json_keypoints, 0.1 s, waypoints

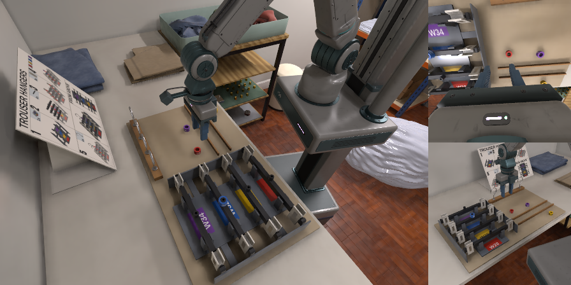R 531 151 153, 0 0 -100, 30 -96 0, 42. Base. Camera 602 630 647, -16 -64 -75, -98 20 4
{"arm": {"points": [530.6, 150.3, 273.3, 521.4, 180.3, 153.4, 539.8, 120.9, 153.2]}, "base": [0.0, 0.0, 0.000]}

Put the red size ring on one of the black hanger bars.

{"arm": {"points": [534.3, 118.6, 228.6, 525.5, 148.4, 108.6, 543.5, 88.8, 108.6]}}
